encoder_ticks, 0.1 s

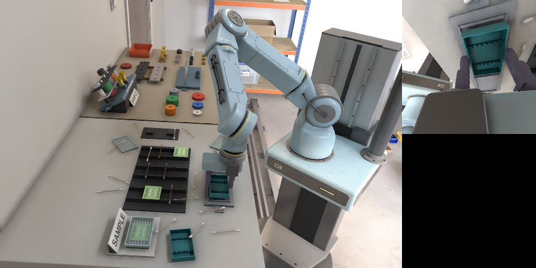R joints -123 -55 -105 122 -85 71 -6, 478 -51 38, 1 0 -100, 64 -76 1, 51. Torso joints 536. Camera 1060 328 639, -64 -54 -54, -67 74 5
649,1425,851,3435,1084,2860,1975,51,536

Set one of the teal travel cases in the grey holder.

648,1423,849,3435,1082,2859,1977,48,536
